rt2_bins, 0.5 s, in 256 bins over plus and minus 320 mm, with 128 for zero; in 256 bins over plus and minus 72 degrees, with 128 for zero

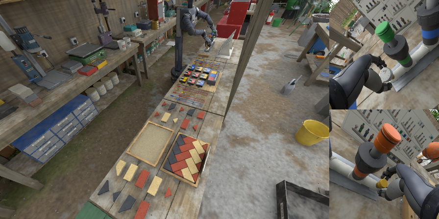R 439 -190 75, -1 -1 -100, 100 -5 -1, 33, tips 15 23 125, 24 71 126, 6 71 126, -9 40 58, -21 40 53. L 436 191 92, -1 0 -100, -98 19 0, 51, tips 15 -14 125, 24 -79 125, 7 -80 126, -9 -41 59, -21 -40 53. Base. Camera 875 -2417 959, -35 60 -72, 89 45 -5

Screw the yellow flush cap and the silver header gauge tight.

0 128 128 128 129 128 208 234 128 131 128 128 125 128 128 125 128 128 128 131 128 128 130 128 128 128 128 127 208 154 128 125 128 128 131 128 128 131 128 128 128 130 128 128 130 128 128 128
